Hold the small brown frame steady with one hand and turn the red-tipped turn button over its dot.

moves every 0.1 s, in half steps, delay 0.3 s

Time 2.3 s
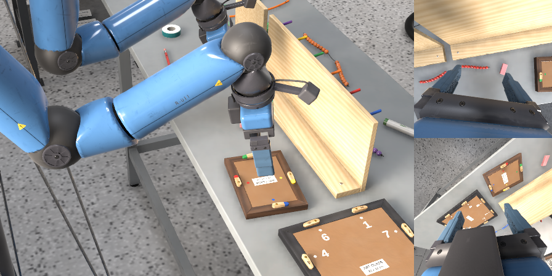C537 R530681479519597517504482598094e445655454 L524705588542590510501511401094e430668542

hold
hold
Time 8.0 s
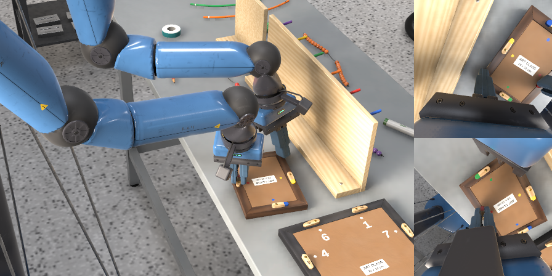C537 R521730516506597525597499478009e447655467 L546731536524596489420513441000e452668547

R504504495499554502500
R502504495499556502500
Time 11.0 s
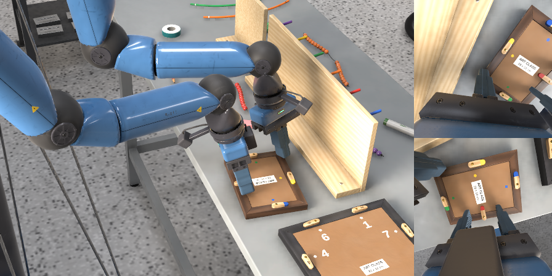C537 R523730513525597505519500402062e441658469 L546731536523597489420513441000e452668547

R469444482 L463442503500500500540
R465442480 L459440504500500500540
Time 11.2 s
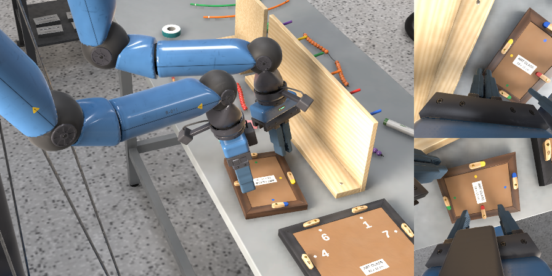C537 R523727513525597505519500402073e440658469 L546728536523597489420513441014e452668547

R471450483 L463448503500500500536
R477464488 L474462504
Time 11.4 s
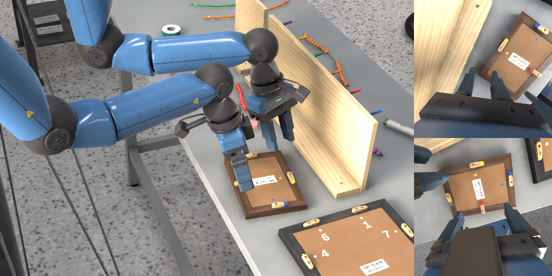C537 R520722512525597505519500402094e437660467 L543722536524597489420513441043e449668547

R488480492 L486478502
R496492498
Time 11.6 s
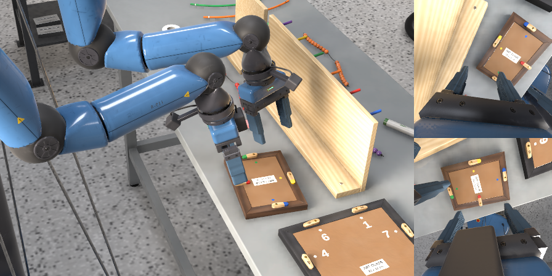C537 R516715510526597505519500402094e433662465 L538715537524596489420513441072e445668548

L500500500
hold
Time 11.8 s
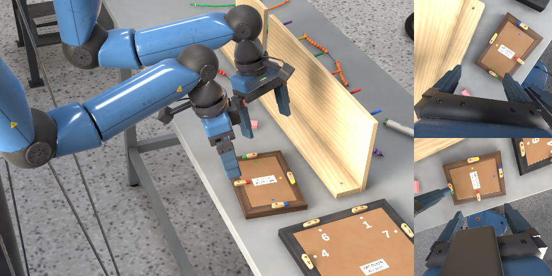C537 R513710508526597505519500402094e431663463 L535710537524596489420513441094e442668548

hold
hold
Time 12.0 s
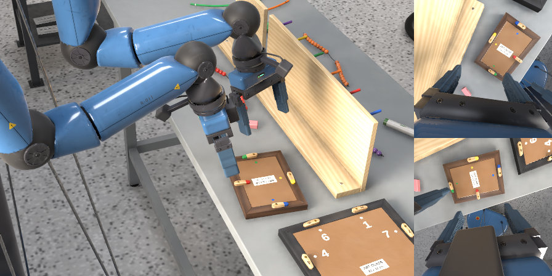C537 R513709508525597505519500402094e431663463 L534709537524596489420513441094e442668548

hold
hold
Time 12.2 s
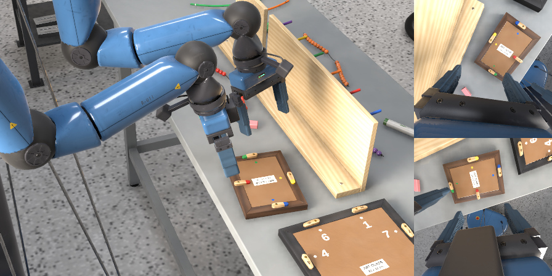C537 R513710508525597505519500402094e431663463 L535709537524596489420513441094e442668548

hold
hold
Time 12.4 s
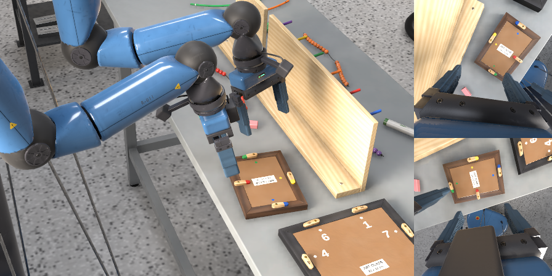C537 R513709508525597505519500402094e431663463 L535709537524596489420513441094e442668548

hold
hold
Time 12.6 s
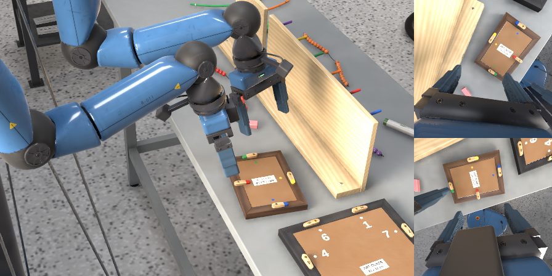C537 R513709508525597505519500402094e431663463 L535709537524596489420513441094e442668548

hold
hold
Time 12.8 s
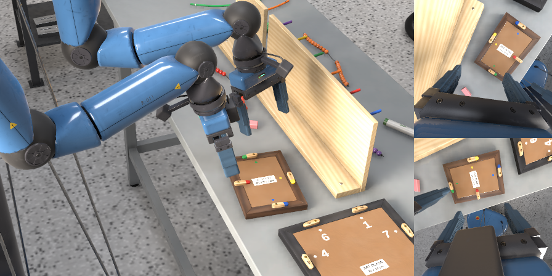C537 R513710508525597505519500402094e431663463 L535709537524596489420513441094e442668548

hold
hold
